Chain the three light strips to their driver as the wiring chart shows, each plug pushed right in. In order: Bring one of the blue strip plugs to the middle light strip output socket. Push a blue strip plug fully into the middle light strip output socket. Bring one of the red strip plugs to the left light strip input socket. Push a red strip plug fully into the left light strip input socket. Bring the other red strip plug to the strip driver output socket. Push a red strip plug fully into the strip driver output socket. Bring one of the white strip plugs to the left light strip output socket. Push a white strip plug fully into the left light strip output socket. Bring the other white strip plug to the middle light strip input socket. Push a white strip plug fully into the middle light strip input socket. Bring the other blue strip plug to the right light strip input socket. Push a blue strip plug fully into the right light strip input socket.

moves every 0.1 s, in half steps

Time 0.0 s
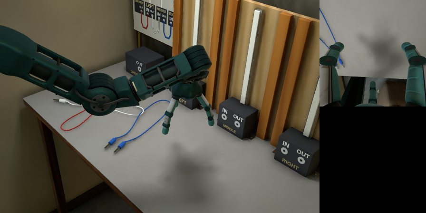C533 R520661478501600500526500404148t500416653i573542653m427542653e461622449

Rt500501500i499499500m501499500
Rt500504500i494497501m506497501
Rt500523506i481489505m519489505
Rt500528507i481489505m519489505
Rt500528504i481489503m519489503
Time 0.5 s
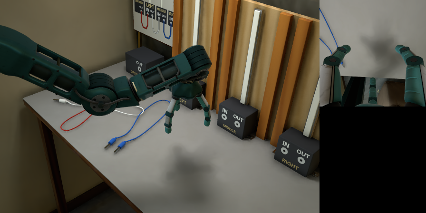C533 R520661478501600500526500404115t500436658i558533657m442533657e461622449

Rt500532500i481489501m519489501
Rt500535494i481489500m519489500
Rt500534490i481489498m519489498
Rt500532486i483490497m517490497
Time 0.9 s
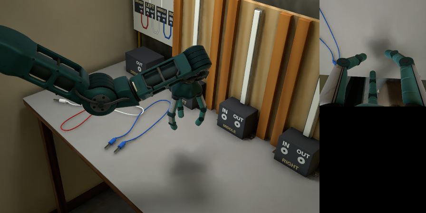C533 R520661478501600500526500404051t500479654i535520657m465520657e461622449

Rt500529481i487492496m513492496
Rt500526478i491495496m509495496
Rt500521480
Rt500517484i498499499m502499499
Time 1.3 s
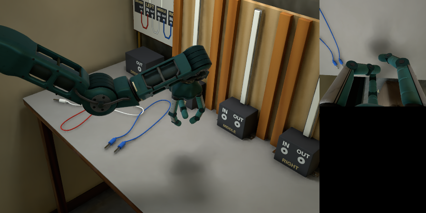C533 R520661478501600500526500404025t500514628i521512653m479512653e461622449

Rt500514482
Rt500510483 B505500498
Rt500505491 B517500492
Rt500501495 B533500485
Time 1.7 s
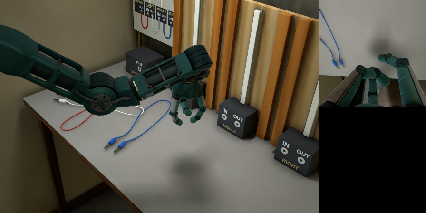C533 R521661478502600501526500403034t500529609i521512652m479512652e463622450

Rt500499496 B546499479
B554499475
R507506504t500500496 B556499475
B552499477
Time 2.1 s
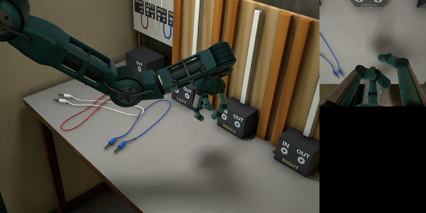C533 R541662485501600500519500402034t500528604i521512652m479512652e480622460

B542499480
B527499487
Rt500500501 B512500496
R493494498
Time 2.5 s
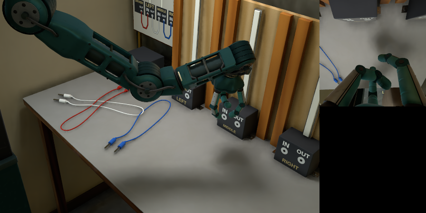C533 R552662488501600500515500401034t500529603i521512652m479512652e490621465

Rt500500502
hold
Rt500501502
Rt500501502
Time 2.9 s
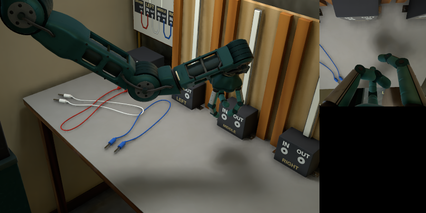C533 R551661487501600500515500401034t500529605i521512652m479512652e490621465

hold
hold
hold
hold
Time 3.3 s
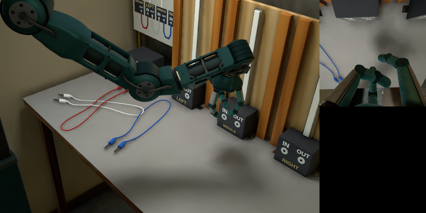C533 R551661488501600500515500401035t500530606i521512652m479512652e490621465

R498502501
R486506502
R468510505501504498500
R442516507500510494500
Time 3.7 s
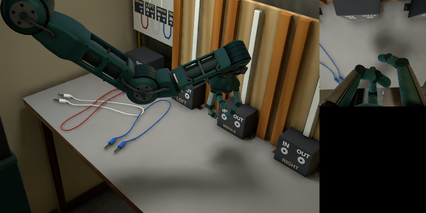C533 R548662488502600501514500401035t500530607i521512652m479512652e487625465

R418524510500516492500
R404530512496518495500
R400530513495518495500
R400530513498520492500
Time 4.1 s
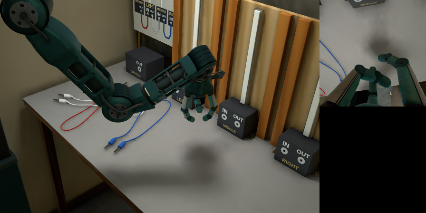C533 R530668490507600498502498400035t500530606i521512652m479512652e468641466

R402532512502526491500
R401530510502530493500
R401530510501532498500
R404530512492532510500
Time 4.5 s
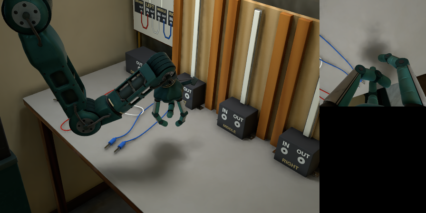C533 R509674492512599497481499402035t500530607i521512652m479512652e444652465

R404532514483532521500
R407532515472530526500
R409534516467528530500
R411534516466526526500
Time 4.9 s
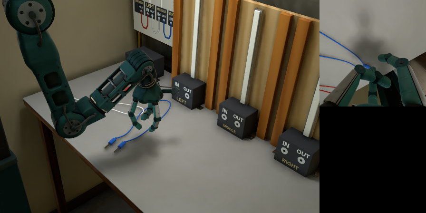C533 R488681495492597478462477410035t500530607i521512652m479512652e434653466

R416534512470522520500
R430530509478516512500
R446524506487508506500
R464516506495504504500
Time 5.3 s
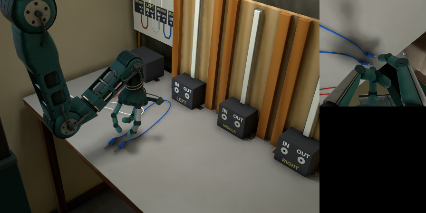C533 R472687496480591464455459421035t500530606i521512652m479512652e429654465

R478510502
hold
R498502501
hold
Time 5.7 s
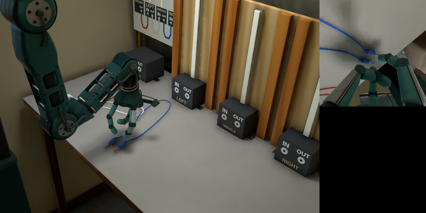C533 R469688497478591464454458422035t500530607i521512652m479512652e427654464

hold
R489506507
R481514513
R476518517
